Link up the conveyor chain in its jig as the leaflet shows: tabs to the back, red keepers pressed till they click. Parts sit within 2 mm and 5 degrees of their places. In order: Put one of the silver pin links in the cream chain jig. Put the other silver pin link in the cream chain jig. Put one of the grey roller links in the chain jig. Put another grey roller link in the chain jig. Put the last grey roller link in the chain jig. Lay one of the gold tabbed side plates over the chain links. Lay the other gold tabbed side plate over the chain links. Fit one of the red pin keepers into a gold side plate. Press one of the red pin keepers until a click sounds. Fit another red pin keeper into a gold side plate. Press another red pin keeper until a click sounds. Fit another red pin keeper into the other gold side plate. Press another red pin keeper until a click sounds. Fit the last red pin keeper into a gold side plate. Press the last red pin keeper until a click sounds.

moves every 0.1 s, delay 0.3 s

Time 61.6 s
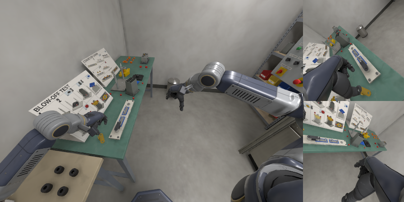C543 R530594346500600500441499581063t515494625i515600626m506544574r490541566l478539560e613552285 L434615320495600507473506404027t515483624i515424626m506456574r490460566l479461559e382602240

L455490473500501503500i500499500e510502459
L452492478500500503500m500500501e515513475
L450494483500500504500i500499500e518523493
L448497487500501504500e516523504
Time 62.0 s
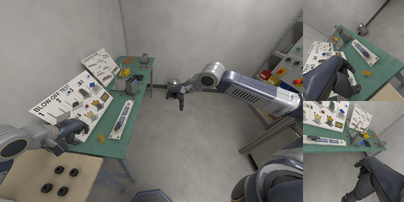C543 R530594347500600500441499581063t515494625i515600626m506544574r490541566l478539560e613552285 L419608304491599508472505404020t515478624i515430625m506457573r490460566l479461559e383601219

L448499490499501503500e508511502
L447501494500500503500e501500500
L446503497500500504500e499502506
L448507501500500504500e497501510
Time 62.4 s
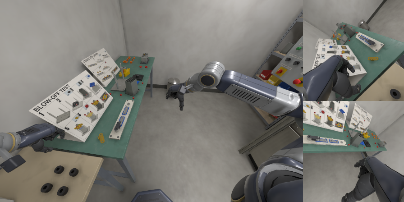C543 R530594347500600500441499581063t515494625i515600626m506544574r490541566l478539560e613552286 L397606297486599509471504404023t515479624i515427625m506457574r490460566l479461559e390609213

L450510507500500504500e494496508
L451513512501500504500e492493508
L454516516501501504500
L457520520500500504500
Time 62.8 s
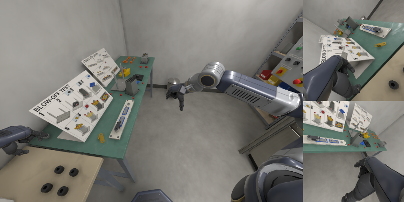C543 R530594347500600500441499581063t515494625i515600626m506544574r490541566l478539560e613552286 L373607296482598509470503405023t515479624i515427625m506457574r490460566l479461559e390609215

L461523524500500504500
L465526529501500504500
L469527532501500504500
L472528534501501504500
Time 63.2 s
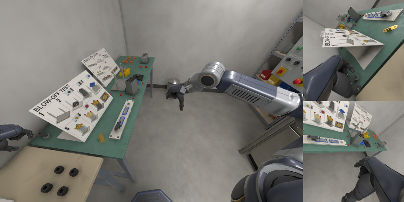C543 R530594347500600500441499581063t515494625i515600626m506544574r490541566l478539560e614552285 L355613301478597509469502405023t515479624i515427625m506457574r490460566l479461559e387606220

L475529534501501504500e495493527
L478528533501500504500e496493527
L481524530501500504500e498493527
L486519523501500503500
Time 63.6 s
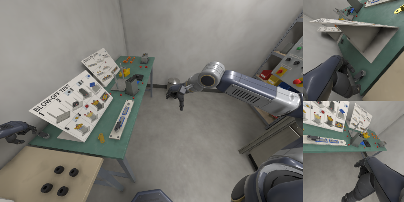C543 R530594347500600500441500581063t515494625i515600626m506544574r490541566l478539560e614552285 L337627316473596510469501405023t515479624i515427625m506457574r490460566l479461559e384604231

L490512517501500503500
L496506509
hold
hold
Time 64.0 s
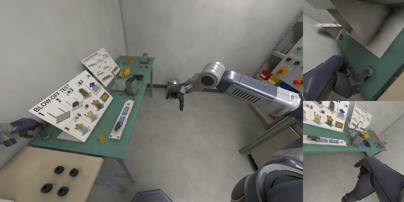C543 R530594346500600500441500581063t515494625i515600626m506544574r490541566l478539560e614552285 L328638328469595510468500405023t515479624i515427625m506457574r490460566l479461559e382600242

L501499499
L501500499
L504505499
L506510498
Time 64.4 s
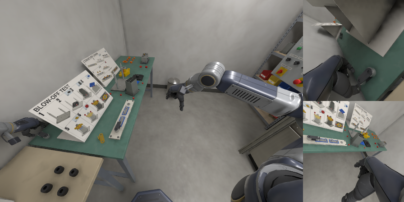C543 R530594346500600500441500581063t515494625i515600626m506544574r490541566l478539560e614552285 L327639331468594511468500405023t515479624i515427625m506457574r490460566l479461559e382600244

L506515497
L505517498
L504515498
L502510499t500496500i500504500
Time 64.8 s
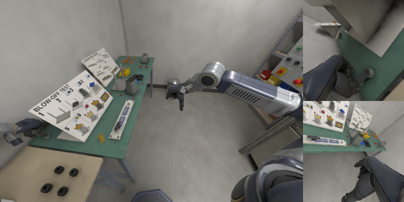C543 R530594346500600500441500581063t515494625i515600626m506544574r490541566l478539560e614552285 L328642331468594511468500405023t515479624i515427625m506457574r490460566l479461559e383602244

L501505499t500495500i500505500
L501502499t500495500i500505500
Lt500496500i500505500
Lt500496500i500505500
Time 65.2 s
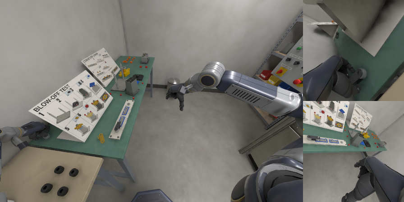C543 R530594346500600500441500581063t515494625i515600626m506544574r490541566l478539560e614552285 L329649330468594511468500405022t515479624i515427625m506457574r490460566l479461559e385605243

Lt500496500i500505500
Lt500496500i500505500
Lt500496500i500505500
Lt500496500i501505500
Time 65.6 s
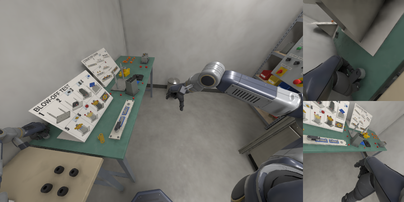C543 R530594346500600500441500581063t515494625i515600626m506544574r490541566l478539560e614552285 L329650330468594511468500405013t515473624i515434625m506457574r490460566l479461559e385605243

Lt500496500i501506500
Lt500501500i501506500
Lt500498499i500503499
Lt500492498i501507497m500500499r500500499l500499499
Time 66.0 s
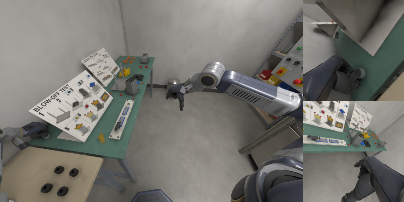C543 R530594346500600500441500581063t515494625i515600626m506544574r490541566l478539560e614552285 L329649330468594511468500405006t515469625i515439626m506457574r490460566l479461559e385605243

Lt501485496i502510496m500500497r500500497l500500497
Lt501485496i502511496
Li502511496m500500497r500500497l501500497
Lm500500497r500500497l501499497
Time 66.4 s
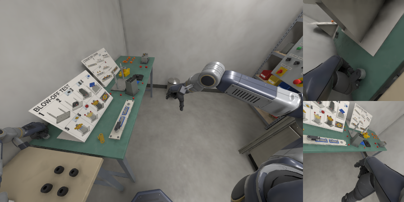C543 R530594346500600500441500581063t515494625i515600626m506544574r490541566l478539560e614552285 L329649330468594511468500405005t515469625i516442625m506457574r490460566l479461559e385605243

L502498499m500500497
Lm500500497r500500497l500500498
L502498499m500500497r500500497l500500498
hold
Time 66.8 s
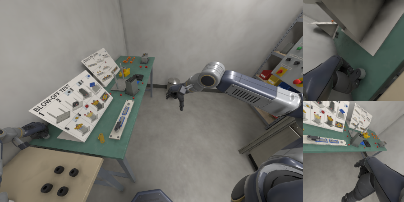C543 R530594346500600500441500581063t515494625i515600626m506544574r490541566l478539560e614552285 L329650330468594511468500405002t515467624i516442625m506456570r490460562l479461555e385605243

Lm500500497r500499498l500499498
hold
L501492499
L502480498m500499498r499499499l500499499
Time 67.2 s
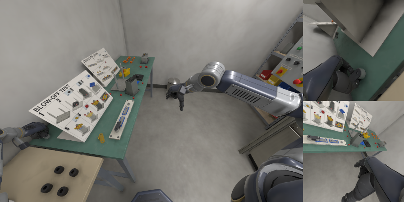C543 R530594346500600500441500581063t515494625i515600626m506544574r490541566l478539560e614552285 L330649330468594511468500405002t515467624i517442625m507456566r490460558l479460553e385605243

L507471490e496496486
L516470475
L522469467t502488496r500499499
L522464469
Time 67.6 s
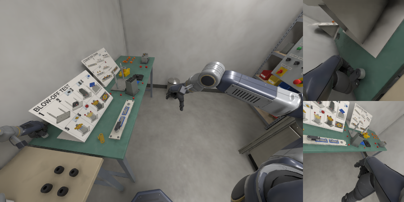C543 R530594346500600500441500581063t515494625i515600626m506544574r490541566l478539560e614552285 L330644329468594511468500405003t515467624i517442625m507456564r490459557l478459551e385605242

L522459473
L522458474
L525460477e499495482
L531462480e499495484
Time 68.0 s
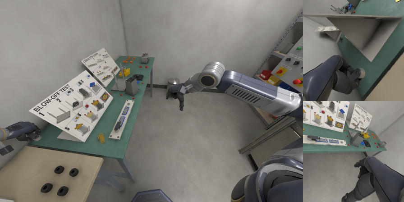C543 R530594346500600500441500581063t515494625i515600626m506544574r490541566l478539560e614552285 L339630317467594511468500405003t516466624i517442625m507455563r490458556l478459551e386607230

L539467486500502499500e500497489
L546474493500505499500e500499495
L549481499500509500500
L551487504500513500500
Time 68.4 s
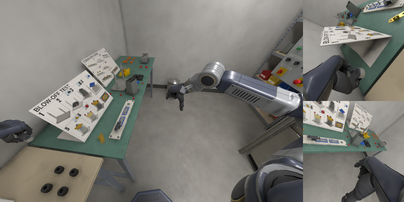C543 R530594347500600500441500581063t515494625i515600626m506544574r490541566l478539560e614552285 L351613308467594512468500405003t516466624i517442625m507455563r490458556l478459551e386606222

L551489507500516499500
L551490507500517499500e497498510
L551491508500517499500e496497511
L551494510500517499500e496497516
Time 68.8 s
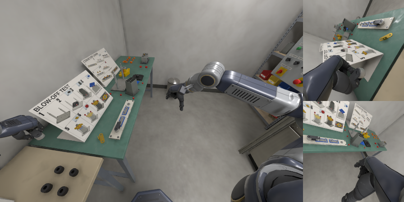C543 R530594347500600500441500581063t515494625i515600626m506544574r490541566l478539560e614552285 L372606308469594517454500411002t516466624i517442625m507455563r490458556l478459551e387607221

L550498515500517499500e496499519
L547503520500517499500
L543508524500517500500
L539512528501517500500
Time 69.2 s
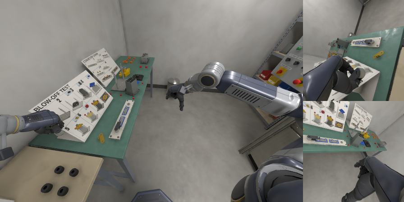C543 R530594347500600500441500581063t515494625i515600626m506544574r490541566l478539560e614552285 L395604313475594524432501426002t516466624i517442625m507455563r490458556l478459551e385606227

L535516531501517499500
L532519533501517499500
L530521534501516499500
L528522535501516500500e506497532
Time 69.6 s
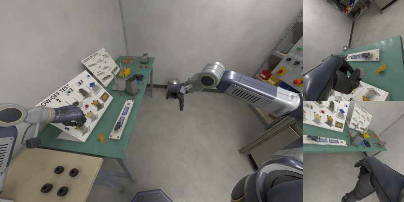C543 R530594346500600500441500581063t515494625i515600626m506544574r490541566l478539560e613552285 L413608325482594530416501446002t516466624i517442625m507455563r490458556l478459551e385606238

L528522535501517500500e507494534
L527521535501517500500e511494536
L527522535501517500500e514493538
L528522536501516499500
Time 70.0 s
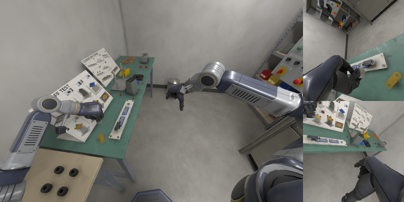C543 R530594346500600500441500581063t515494625i515600626m506544574r490541566l478539560e613552285 L427618341491594533405502469002t516466624i517442625m507455563r490458556l478459551e388606252

L527520534501516499500
L525519532501516500500
L521515527501514500500
L516511520501510500500
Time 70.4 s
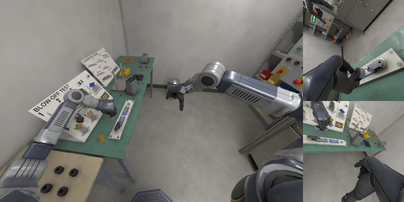C543 R530594346500600500441500581063t515494625i515600626m506544574r490541566l478539560e614552285 L439629357500594534400503494002t516466624i517442625m507455563r490458556l478459551e394603269

L509506512501505500500
hold
hold
hold
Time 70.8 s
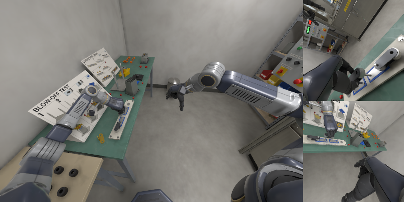C543 R530594346500600500441500581063t515494625i515600626m506544574r490541566l478539560e613552284 L448636368507594534401503513002t516466624i517442625m507455563r490458556l478459551e403599283

hold
hold
hold
L499499499
hold
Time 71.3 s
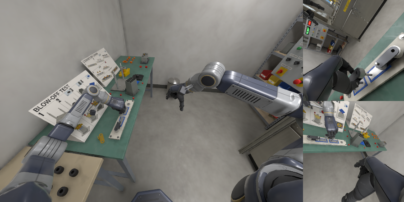C543 R530594346500600500441499581063t515494625i515600626m506544574r490541566l478539560e614552285 L448636369507594534401502513002t516466624i517442625m507455563r490458556l478459551e404598284

hold
hold
L499501498502502500500
L498502497503503500500
L499502497
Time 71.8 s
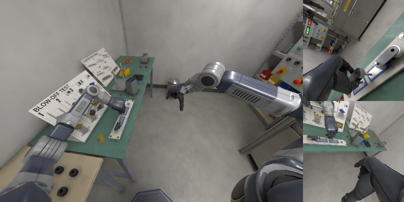C543 R530594346500600500441500581063t515494625i515600626m506544574r490541566l478539560e613552285 L448636369507594534401502513002t516466624i517442625m507455563r490458556l478459551e404598284

L500502498501500500500
L500503498
L499503498
L500504498
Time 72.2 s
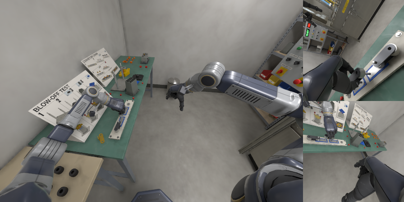C543 R530594346500600500441500581063t515494625i515600626m506544574r490541566l478539560e614552285 L448637368508593537401502516002t516466624i517442625m507455563r490458556l478459551e404599283

L500505498
L499504498
hold
L500499498
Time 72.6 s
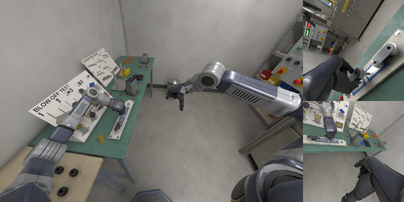C543 R530594346500600500441499581063t515494625i515600626m506544574r490541566l478539560e613552285 L447639369508592537401502516002t515466624i516442625m507455563r490458556l478459551e404600283

hold
hold
L500503498
L500507498
L500509498
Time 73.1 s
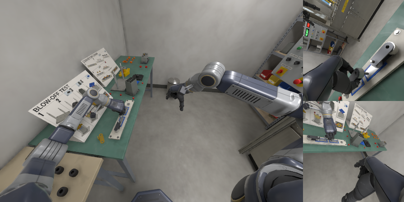C543 R530594346500600500441500581063t515494625i515600626m506544574r490541566l478539560e613552285 L447640368508593537401502516002t515466624i517442625m507455563r490458556l478459551e404601283

L500510498
L500509498e501500501
L500507498t502491497i501509497
Lt500497499i500503499
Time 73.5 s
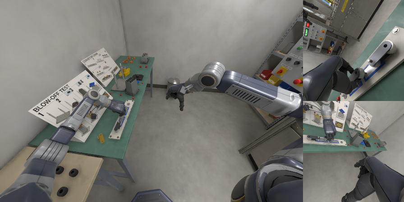C543 R530594346500600500441500581063t515494625i515600626m506544574r490541566l478539560e613552285 L448642368508593537401502516002t516466624i517442625m507455563r490458556l478459551e405602282

L500502498t500501500i500499500
Lt500502500i500498500
Lt500503500i500496500
Lt500503500i500495500
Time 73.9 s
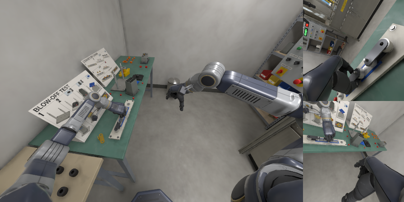C543 R530594346500600500441499581063t515494625i515600626m506544574r490541566l478539560e613552285 L448646368508593537401502516002t516466624i516442625m507455563r490458556l478459551e405603282

Lt500510500i500487500m500502503r500500503l500500503
Li499488500m500503505r500501504l500501503
Lt500506500i499493500m500501509r500502507l501502506
L499497499l500501504
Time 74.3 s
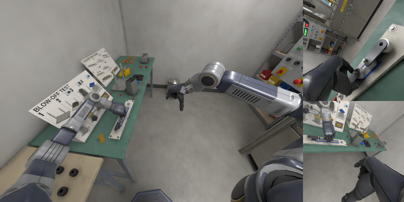C543 R530594346500600500441499581063t515494625i515600626m506544574r490541566l478539560e613552285 L448646368508593537401502516007t515469624i516440625m507455563r490458556l478459551e405603282

L499487499m500499505r500501505l500500503
L500475499r500500502l500500502
L500466499m500500502r500500502
L500464498t500497501i500502501l501501502
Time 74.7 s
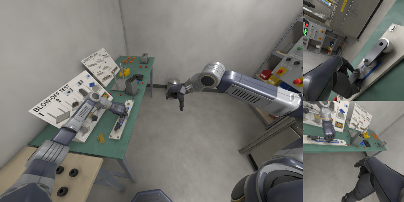C543 R530594346500600500441500581063t515494625i515600626m506544574r490541566l478539560e613552285 L447646368508593537401502516020t515478624i515428625m507457571r490460563l479460556e405602282

L498473496t500496501i500508501
L497483494500498500500t500496500i500504500e493494498
L496490493499493500500t500495500i500506500e491498493
L495493492498488500500t500497499i500504499
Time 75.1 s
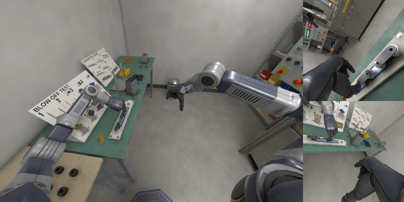C543 R530594346500600500441499581063t515494625i515600626m506544574r490541566l478539560e613552285 L447633368508593537401502516020t515478624i515429625m507457574r490460566l478461559e403598284

L495495491497485500500t500493498i501508498m500500498r500500498l500500499
L495496491497483500500t500499500i500502500m499499500r500499500l500500501
L495497491497482500500t500496499i500504499m500500499r500500499l500500499
L495498491497483499500t499501501i499497501m500500501r500500501l500500501
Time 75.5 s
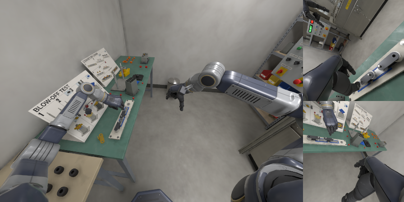C543 R530594346500600500441500581063t515494625i515600626m506544574r490541566l478539560e613552285 L445627366504593536400502506011t515472624i515436626m507457574r490460566l479461559e399598280

L495498490497483499500t500498500i500502500l501500500
L494498491497483499500t500501501i500497501l500500501e493503489
L494499491497483499500i500498500
L494499491497483499500
